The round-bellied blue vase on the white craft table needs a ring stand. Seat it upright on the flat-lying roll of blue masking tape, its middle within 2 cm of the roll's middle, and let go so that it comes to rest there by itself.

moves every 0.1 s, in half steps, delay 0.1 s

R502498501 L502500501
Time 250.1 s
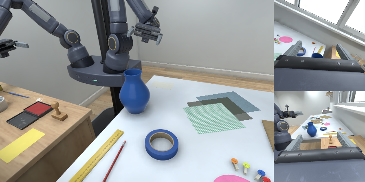C530 R362535416592507461461503408110e330483497 L501531410478507403406472520110e472464484

L499504502504500498500
L494512501512502494500
L488520499518504489500
L485528496525506484500
L485532496529506482500
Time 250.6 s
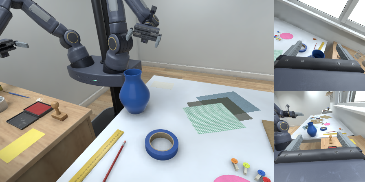C530 R362535416592507461461503408110e330483497 L498536409476521405404477519110e466465487

L487532498530506483500
L487532498530506483500
L487532498529506482500
L488532499529506482500
L490532497530506483500
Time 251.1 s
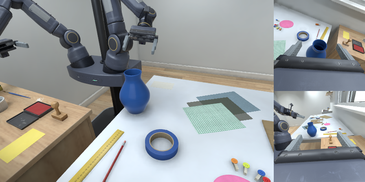C530 R362535416592507461461503408110e330483497 L494545408477551417403489520110e457466490

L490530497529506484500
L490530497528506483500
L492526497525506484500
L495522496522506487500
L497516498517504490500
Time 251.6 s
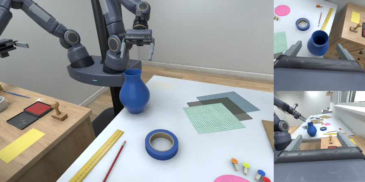C530 R362535416592507461461503408110e330483497 L492552406482571432403497523110e453467489

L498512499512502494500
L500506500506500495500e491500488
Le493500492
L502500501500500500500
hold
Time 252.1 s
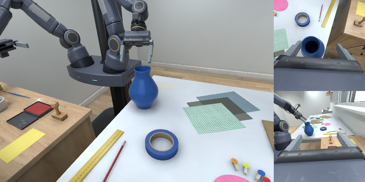C530 R362535416592507461461503408110e330483497 L491554406485577438403500524110e451466486

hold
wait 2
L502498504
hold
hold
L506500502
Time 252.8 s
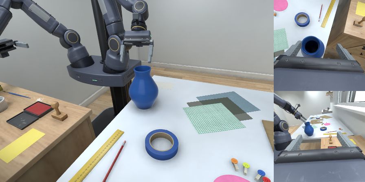C530 R362535416592507461461503408110e330483497 L491554406485577438403500524110e452466486

L530508503
L550520503
L537546490
L514564475500502500500
L501560476
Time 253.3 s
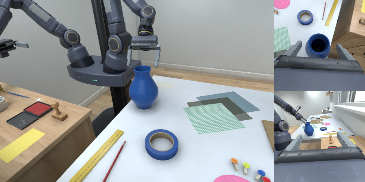C530 R362535416592507461461503408110e330483497 L499563403484577438403500525110e468463478

L498546483
L497528490
L498514496
L500506500
hold
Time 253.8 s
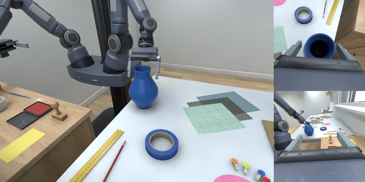C530 R362535416592507461461503408110e330483497 L498571400484577438403500525110e478463473

hold
L499498502500500500460
L499498502500500500460
L502498501500500500460
L502500501500500500460
L500500503500500500460
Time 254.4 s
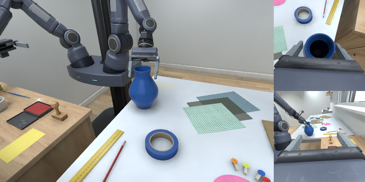C530 R362535416592507461461503408110e330483497 L498570400484577439403500525087e478463473

L500500503500500500460
L502502504500500500490
L502504504502500501490
L502504504503500500490
L502506504503500500490
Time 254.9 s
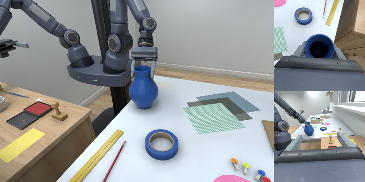C530 R362535416592507461461503408110e330483497 L498570400484577438403500525075e477463474

hold
hold
hold
hold
L504486498
L507466488502498501500
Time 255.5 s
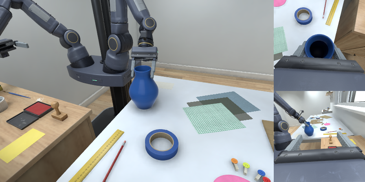C530 R362535416592507461461503408110e330483497 L498569400484577439403499525074e477463474

R500498503 L513442460499498502500e472500504
L519430434499498504500
L525440414500496507500
L527456405500496507500
L527470400500496507500
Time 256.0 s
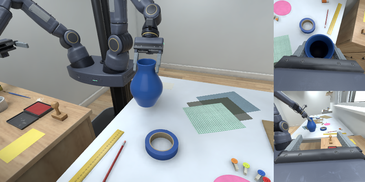C530 R362535416592507461461503408110e330483497 L502557384482578440403495523074e476463472

L527478400500496507500
L526486402498496509500
L526492399500496507500
L526498399500496507500
L523504402498496509500
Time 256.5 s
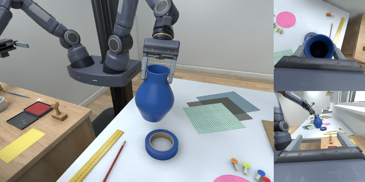C530 R362535416592507461461503408110e330483497 L509554356479577440403488520074e497468458

L521510416500496507500
L515514436501498506500
L510514460499498504500
L504514478499498504500
L500508493
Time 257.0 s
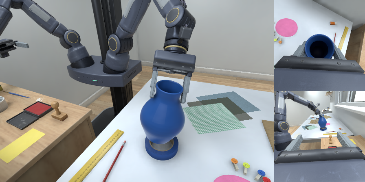C530 R363535416592507461461503408110e330483497 L514559337476576440403483517074e513480442

hold
L499494504
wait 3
L498492503
hold
hold
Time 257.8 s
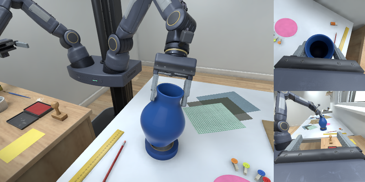C530 R363535416592507461461503408110e330483497 L514560337476576440403483517074e513481441

L499492504
hold
hold
L498506503
L498516503499502502500
L503514502
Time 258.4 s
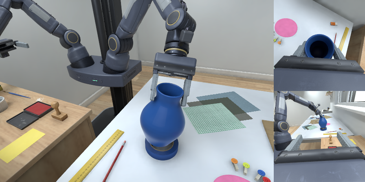C530 R362535416592507461461503408110e330483497 L514560337476576440403483517074e513481441

L510504503
L512496501
L509496502498500499500
L500494503498500493500
L494494505497500490500
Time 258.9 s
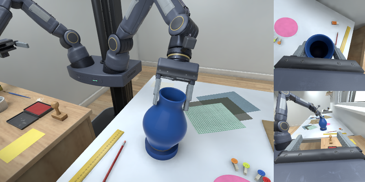C530 R363535416592507461461503408110e330483497 L516563336475576440403483518074e515482440

L491494506497500490500
L494494505499500492500
L494494505499500492500
L495494504499500492500
L496494505498500493500
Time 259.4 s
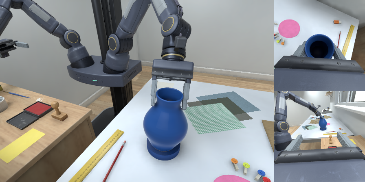C530 R362535416592507461461503408110e330483497 L514564337483577438402493518074e512480441

L496494505498500493500
L499496504498500493500
L498496503498500493500
L498498503
L498498503500500497500
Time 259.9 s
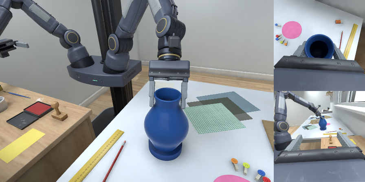C530 R362535416592507461461503408110e330483497 L513564337488577437402500518074e510479441

L500500503
hold
hold
L500502503501500498535
hold
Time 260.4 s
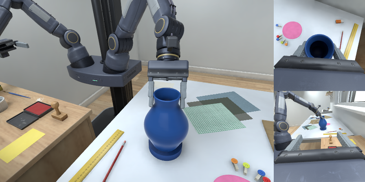C530 R362535416592507461461503408110e330483497 L513564337489577437402500518074e510479441

hold
hold
hold
hold
hold
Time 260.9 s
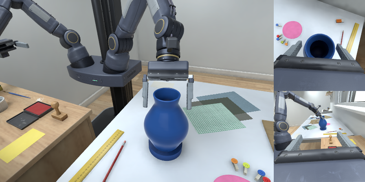C530 R362535416592507461461503408110e330483497 L513564337489577437402501518109e510479441

hold
L501488508
L505472524
L507454540
L509438554
L508430559
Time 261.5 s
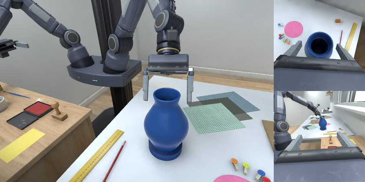C530 R362535416592507461461503408110e330483497 L515557343489577437402501518109e505473449

L508428559
L509438552
L507454538
L504474521
L503490510
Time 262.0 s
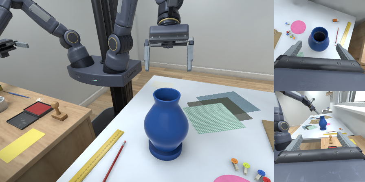C530 R362535416592507461461503408110e330483497 L516542355489577437402501518109e495467459

hold
hold
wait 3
L502500501
hold
hold
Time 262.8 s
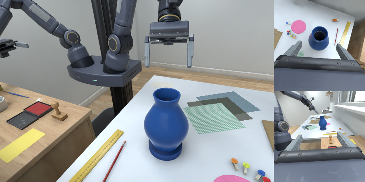C530 R362535416592507461461503408110e330483497 L517541356489577437402501518109e495467460

hold
hold
hold
hold
hold
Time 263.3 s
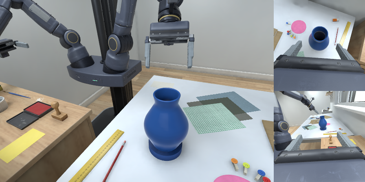C530 R362535416592507461461503408110e330483497 L517541356489577437402501518109e495467460

hold
hold
hold
hold
hold
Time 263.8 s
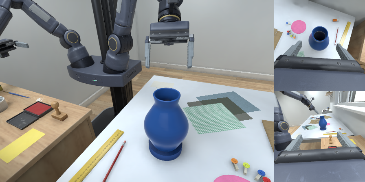C530 R362535416592507461461503408110e330483497 L517541356489577437402501518109e495467460

done
